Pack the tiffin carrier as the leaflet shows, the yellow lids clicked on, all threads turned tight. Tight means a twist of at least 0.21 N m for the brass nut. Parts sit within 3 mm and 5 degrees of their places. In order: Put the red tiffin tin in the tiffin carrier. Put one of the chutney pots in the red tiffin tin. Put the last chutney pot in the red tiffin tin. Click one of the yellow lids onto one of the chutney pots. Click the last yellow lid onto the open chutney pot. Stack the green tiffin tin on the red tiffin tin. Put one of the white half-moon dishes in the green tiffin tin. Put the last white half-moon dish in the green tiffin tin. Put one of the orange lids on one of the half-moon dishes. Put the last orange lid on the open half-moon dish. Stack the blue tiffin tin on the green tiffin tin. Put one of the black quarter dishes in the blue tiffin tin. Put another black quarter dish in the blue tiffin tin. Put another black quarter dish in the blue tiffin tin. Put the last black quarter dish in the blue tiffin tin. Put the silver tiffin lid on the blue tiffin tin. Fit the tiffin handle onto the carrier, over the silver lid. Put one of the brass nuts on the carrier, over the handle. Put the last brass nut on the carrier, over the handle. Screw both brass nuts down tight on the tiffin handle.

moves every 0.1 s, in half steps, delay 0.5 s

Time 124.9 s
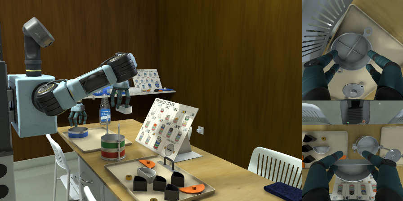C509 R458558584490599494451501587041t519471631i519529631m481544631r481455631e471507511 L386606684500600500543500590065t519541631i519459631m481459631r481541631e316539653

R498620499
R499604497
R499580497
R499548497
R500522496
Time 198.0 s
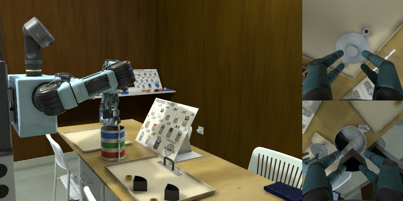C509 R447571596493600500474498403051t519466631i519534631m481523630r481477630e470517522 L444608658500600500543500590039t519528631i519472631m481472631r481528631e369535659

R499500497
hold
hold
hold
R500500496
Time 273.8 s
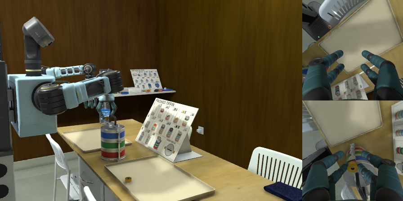C509 R442578617500600498598500517038t519473631i519527631m481520634r481480634e458525542 L411572659500600500509500600040t518528631i519471631m481472631r481528631e336527660

Rm500498498
Rr500501499
hold
hold
R498476495t500503500i500497500m500495499r500505499
R500452491t500508498i500489498m500488497r500512497
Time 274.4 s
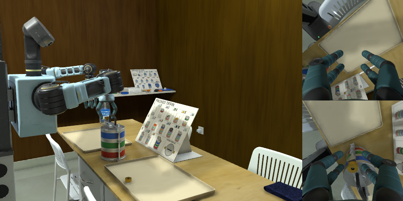C509 R442579617500600498598500517041t519472631i519528631m481528631r481472631e458525542 L412572659500600500509500600040t518528631i519471631m481472631r481528631e336527660

R507420477t500501500i500499500m500499500r500501500
R515404456500502500500m500503501
R528414431500516500500
R537440409500532500500e551464420
R545476388500542500500
R549504375500544500500m500501500r500499500
R550522369500544500500
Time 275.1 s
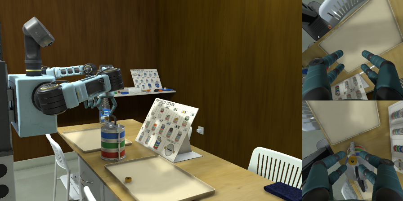C509 R443566613500600499599500517035t519474631i519525631m481525631r481475631e459520540 L411572659500600500509500600040t518528631i519471631m481472631r481528631e336527660

R551530367499544502500
R552534365499542502500
R554534366499542502500
R554536366497542501500
R552536365497542501500e507522360
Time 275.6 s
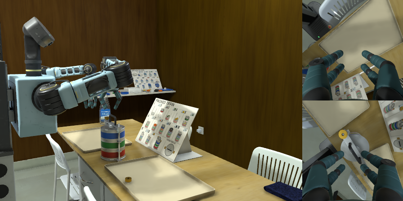C509 R452562592501600500600499492037t519473631i519527631m481527631r481473631e471516519 L412572659500600500509500600040t518528631i519471631m481472631r481528631e336527660

R552536365497542501500
R552536365500542500500
R551538367500544500500
R550544369498544499500
R549556375497546501500
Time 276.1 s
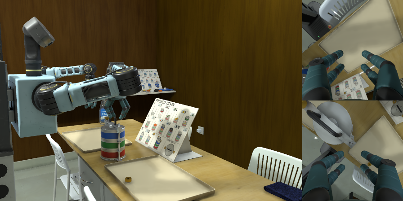C509 R463569566500600500593500463037t519473631i519527631m481527631r481473631e478521491 L412572659500600500509500600040t518528631i519471631m481472631r481528631e336527660

R545570384497544501500
R538586402497536501500
R529598423498524499500
R519608445
R512610463
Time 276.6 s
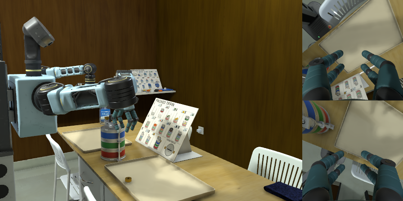C509 R475579537500600501575501434037t519473631i519527631m481527631r481473631e472529462 L412572659500600500509500600040t518528631i519471631m481472631r481528631e336527660

R506598479
R502580487
R498550495
hold
hold
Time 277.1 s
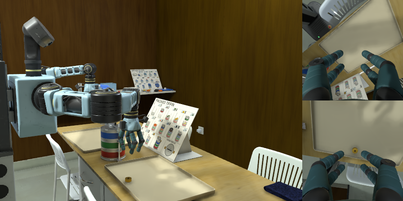C509 R480600523499600500565500424037t519473631i519527631m481527631r481473631e464537449 L412572659500600500509500600040t518528631i519471631m481472631r481528631e336527660

hold
hold
hold
hold
R499500502
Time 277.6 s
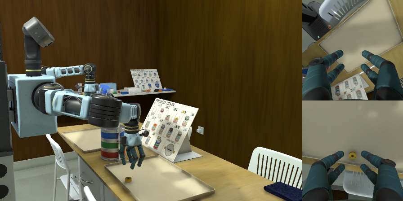C509 R480608522500600500565500424037t519473631i519527631m481527631r481473631e464539449 L412572659500600500509500600040t518528631i519471631m481472631r481528631e336527660

hold
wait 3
R498514499e504496504
R499532497
R501556498
R501572498
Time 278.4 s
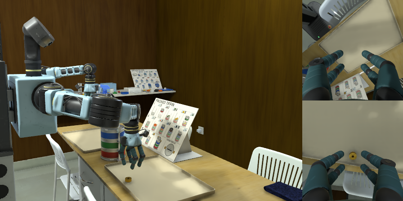C509 R480609523500600500565500424037t519473631i519527631m481527631r481473631e465539449 L412572659500600500509500600040t518528631i519471631m481472631r481528631e336527660

R500570500
R498556499
R496534498
hold
hold
hold
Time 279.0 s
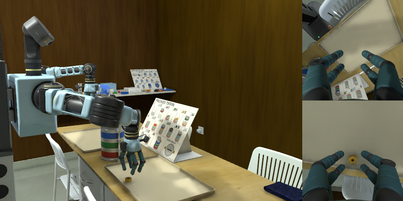C509 R481619523500600500565500424037t519473631i519527631m481527631r481473631e466541452 L412572659500600500509500600040t518528631i519471631m481472631r481528631e336527660

hold
R502498501
hold
R503498499
hold
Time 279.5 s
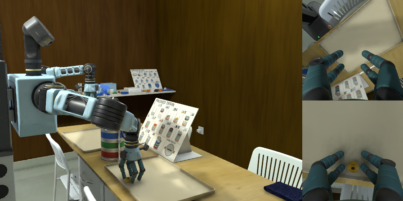C509 R481624523500600500565500424037t519473631i519527631m481527631r481473631e467542453 L412572659500600500509500600040t518528631i519471631m481472631r481528631e336527660

hold
R498500499
hold
hold
hold
Rm500493500r500509500
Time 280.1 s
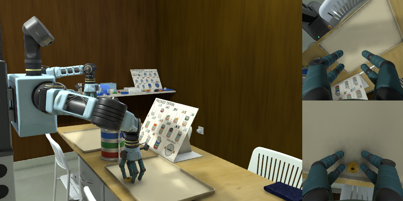C509 R481624523500600500565500424037t519473631i519527631m481527631r481473631e467542453 L412572659500600500509500600040t518528631i519471631m481472631r481528631e336527660

Rm500490501r500509501
Rm500490501r500509501
Rm500489500r500510500
Rm500488498r500511499
Rm500487497r500512498
Rr500512497
Rr500512497
hold
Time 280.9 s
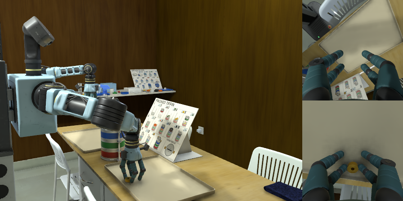C509 R481624523500600500565500424037t519473631i519527631m481520633r481480633e467542453 L412572659500600500509500600040t518528631i519471631m481472631r481528631e336527660

hold
R498480499
R499456502
R497426510500504500500
R492406525500512500500
R483402552500526500500e522472531 Le500500500
R477406578500538500500e538468555
R472410596500544500500
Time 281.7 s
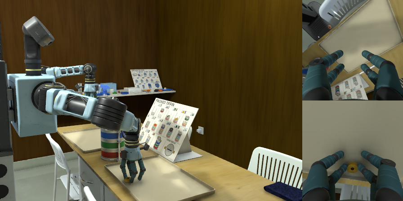C509 R481622523500600500565500424037t519473631i519527631m481519633r481481634e466541452 L412572659500600500509500600040t518528631i519471631m481472631r481528631e336527660

R471412602500548500500
R471414604500548500500
R471414604502550501500
R471416604502550501500
R471414604502550501500e519456610
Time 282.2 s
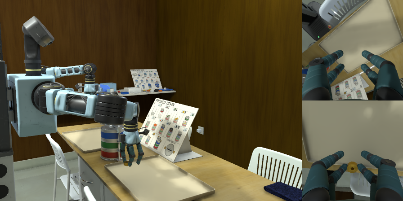C509 R479604532500600500553500415037t519473631i519527631m481519633r481480634e471536459 L412572659500600500509500600040t518528631i519471631m481472631r481528631e336527660

R471416604500550500500e510450610
R471416604500550500500
R471426599502548501500
R472444591502544501500
R479482564502530501500
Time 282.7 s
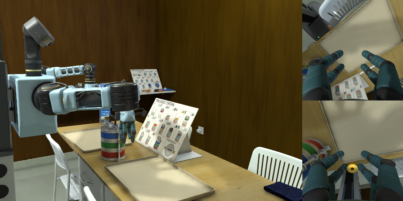C509 R472585556500600500517500401037t519473631i519527631m481519633r481480634e478528480 L412572659500600500509500600040t518528631i519471631m481472631r481528631e336527660

R488516532
R496526509
hold
hold
R499502497
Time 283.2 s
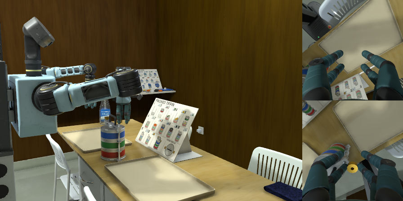C509 R467572575500600499487499401037t519473631i519527631m481519633r481480634e478520501 L412572659500600500509500600040t518528631i519471631m481472631r481528631e336527660

hold
hold
hold
hold
R500500496
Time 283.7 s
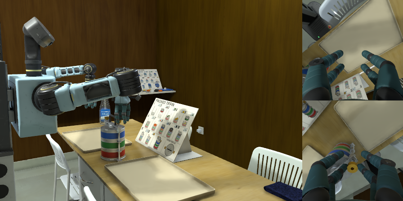C509 R467575578500600500483499402037t519473631i519527631m481519633r481480634e478522502 L412572659500600500509500600040t518528631i519471631m481472631r481528631e336527660

hold
hold
R500498496
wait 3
R501498498
R501494498501500498500
hold
R501498498
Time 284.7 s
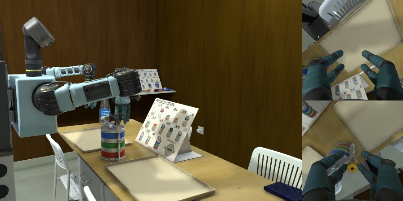C509 R467575577500600500483500402037t519473631i519527631m481519633r481480634e478522502 L412572659500600500509500600040t518528631i519471631m481472631r481528631e336527660

R502502496
R502504496
R499506497
R499506497
R499508497
R499506497
R499506497
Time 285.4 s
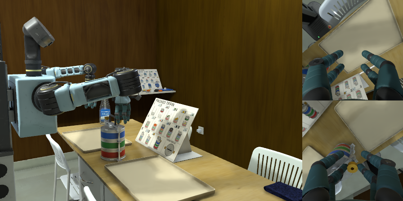C509 R467575577500600500483500402037t519473631i519527631m481519633r481480634e478522501 L412572659500600500509500600040t518528631i519471631m481472631r481528631e336527660

R499506497
R499508497
R499508497
hold
R499502497
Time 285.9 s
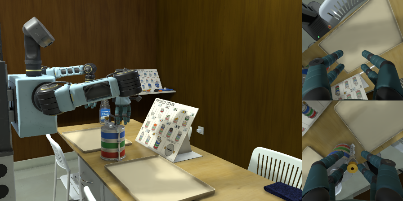C509 R467576577500600500483500402037t519473631i519527631m481519633r481480634e478522501 L412572659500600500509500600040t518528631i519471631m481472631r481528631e336527660

hold
hold
Lt500502501i500499501m500498501r500502501
Lt500511503i500489503m500489503r500511503
Lt500524503i500476503m500476503r500524503
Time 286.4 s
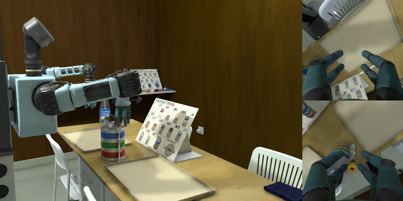C509 R467578577500600500483500402037t519473631i519527631m481519634r481481634e478523501 L412572659500600500509500600040t518528631i519471631m481472631r481528631e336527660

Lt500531500i500468500m500468500r500532500
Lt500526497i500472497m500472497r500528497
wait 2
Li500497499
hold
Rt500498501i500502501m500491498r500509498
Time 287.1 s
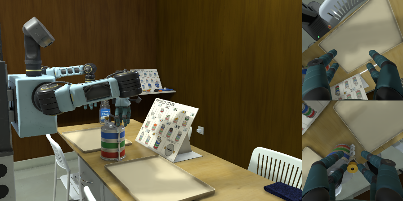C509 R467578577500600500483500402037t519473631i519527631m481519634r481481634e478523501 L412572659500600500509500600101t518560633i519442633m481442633r481558633e336527660

Rt500488503i500512503m500505502r500495502
Rt500476502i500525503m500526502r500474502
Rt500467499i500533500m500542498r500458498
Rt500474498i500529498m500541496r500460496
Rt500484497i500518497r500474495
hold
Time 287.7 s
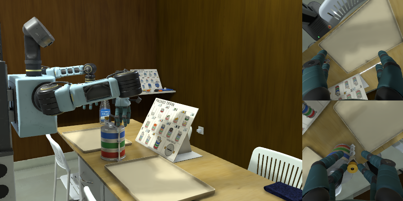C509 R467578577500600500483500402051t519466633i519533633m481521635r481478635e478523501 L412572659500600500509500600112t518566631i519434631m481434631r481566631e336527660

hold
hold
Rt500512500i500489499m500489499r500511499 L507498486500506500500t500488500i500512500m500512500r500488500
L513500473500510500500
Rt500511499i500489499m500490499r500510499 L521500462500514500500t500489500i500511500m500511500r500488500
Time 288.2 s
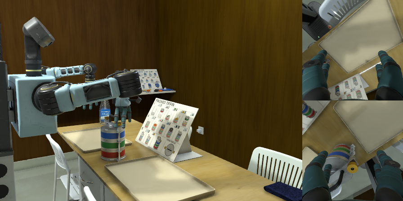C509 R467578577500600500483500402112t518435631i519564632m481564632r481436632e478523501 L412572659500600500509500600112t518566631i519434631m481434631r481566631e336527660

Rt500511500i500489500m500490500r500510500 L523500458500516500500t500489500i500511500m500511500r500489500
Rt500512495i500488497m500489499r500512498 L524500456500516500500t500489497i500511499m500511499r500489498
Rt500513489i500488492m500488495r500512494 L524500456500518500500t500489493i500511495m500511495r500489494
Rt500518482i500485486m500489489r500513487 L524500456500518500500t500486485i500511488m500512488r500487487
Rt500514485i500484484m500483483r500516483 L524500456501518498500t500485484i500516483m500516483r500484483
Rt500510490i500487487m500485485r500514486 L524500456501516498500t501488487i500514485m500514485r500486486
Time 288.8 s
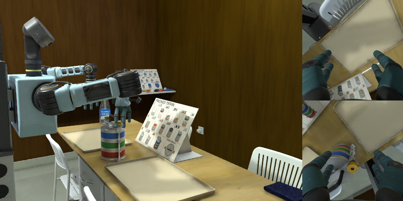C509 R467578577500600500483500402087t519449631i519552631m481553631r481447631e478523501 L414572654500600500516500599087t518551632i519448631m481448631r481552631e339526660

Ri500491490m500489488r500510489 L524500456498516499500t500492491i500511488m500510488r500490489
Rt500503497i500494494m500492492r500507493 L524500456498516499500t500498497i500508493m500507493r500493494
Rt500503498i500498497m500498497r500502497 L526502457498518499500t500498498i500502497m500502497r500498497
Ri500498499m500498498r500502499 L526502457500518500500t500498499i500502498m500503498r500498498
Rt500503499i500496498m500497498r500503498 L524500456500518500500t500497498i500503498m500504498r500497498
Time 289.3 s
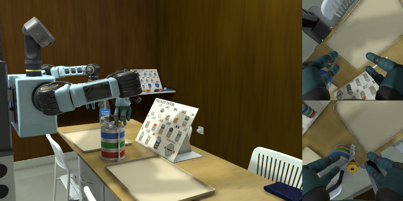C509 R467578577500600500483500402044t519471613i519532617m481534619r481467618e478523501 L419572646500600500527500596047t519530616i519466619m481467619r481533618e345524661

Rt500507496i500489494m500489494r500511494 L524500456500516500500t500491494i500514492m500515492r500486492
Rt500500501i500499500m500499500r500501500 L524500456500516500500t499500500i500501500m500501500r500499500
Rt500498501i500503501 L524502456500516500500t500502501m500497501
L524502456498518499500t500504502i500494503r500506503
Ri500503501 L523504458498516499500
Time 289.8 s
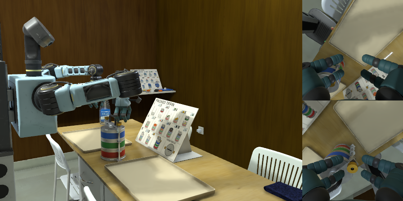C509 R467578577500600500483500402032t519476609i519524609m481525610r481475610e478523501 L425573638500600500538500592032t519524609i519475610m481475610r481525610e353523660

L522506460498514499500
Rr500499500 L521508462501510498500
L519510462
L518512464
L517514466
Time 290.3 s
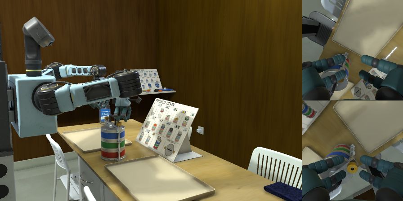C509 R467578577500600500483500402030t519477609i519523608m481523609r481478609e478523501 L430573629500600500549500587029t518523609i519478609m481478609r481522609e361521659

L516516468
R498500499 L516516468
R496508500500496500500 L516518468
R496516500500494500500 L514522471e528498489
R496522500500494500500 L509524478
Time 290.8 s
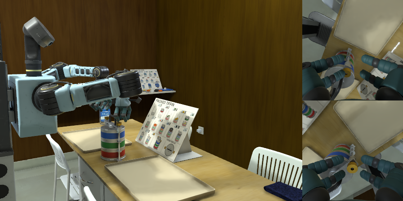C509 R467578577500600500483500402031t519477609i519523609m481523609r481477609e478523501 L435575622500600500554500584031t518524609i519477609m481477609r481523609e368521657

R496524500 L505524485
R496526500 L502526492
R498524499 L500524496
R498516499 L498518499
L498508499
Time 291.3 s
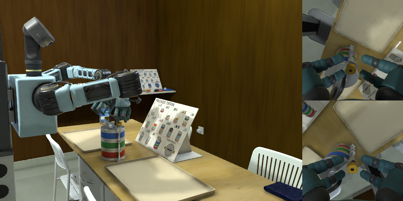C509 R467580577500600500485500401031t519477609i519523609m481523609r481476609e478524502 L438580615500600500554500584031t518524609i519477609m481477609r481523609e373521655

hold
hold
hold
hold
hold
